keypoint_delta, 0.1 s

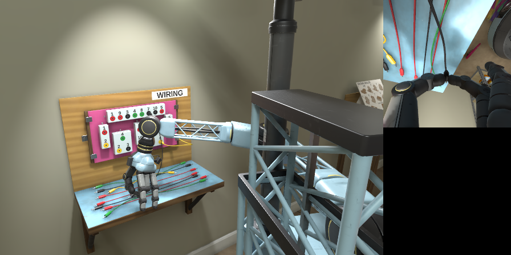R -234 543 898, -26 95 -19, 73 6 -68, 4, tips 0 -16 159, 30 95 176, 0 11 161, -30 97 176. Base. Camera 1342, 0 29 96, 100 1 0

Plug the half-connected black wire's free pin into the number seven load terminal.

R516490493499501520488502522t500517488i500500500m500474482r500500500
